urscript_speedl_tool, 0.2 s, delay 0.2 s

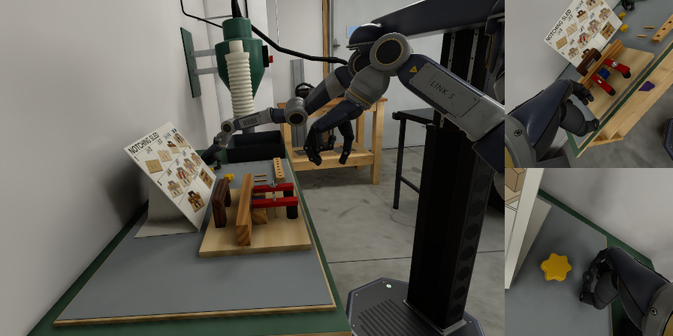R -240 409 1183, -2 100 1, -96 -2 29, 12, tips 17 27 107, 18 64 108, 6 44 65, -9 41 58, -21 40 53. L 160 201 580, 0 100 -1, 94 0 -34, 38, tips 15 -20 124, 24 -73 125, 7 -73 125, -10 -40 66, -21 -39 60. Base. Camera 417, -4 33 94, 99 11 0

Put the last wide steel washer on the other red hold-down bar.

speedl(in_tool([0.039, -0.034, -0.129, -0.03, 0.02, -0.23]), a=5) # right
rq_move(255) # right
set_thumb([0.000, 0.000, 0.000]) # right
set_index([0.000, 0.000, 0.000]) # right
set_middle([0.000, 0.000, -0.005]) # right
set_ring([0.000, 0.000, 0.000]) # right
set_little([0.000, 0.000, 0.000]) # right
speedl(in_tool([0.001, -0.002, 0.000, 0.00, 0.00, 0.00]), a=5) # left
rq_move(152) # left
set_thumb([0.000, 0.000, 0.000]) # left
set_index([0.000, 0.000, 0.000]) # left
set_middle([0.000, 0.000, 0.000]) # left
set_ring([0.000, 0.000, 0.000]) # left
set_little([0.000, 0.000, 0.000]) # left
set_base([0.000, 0.000, 0.00])
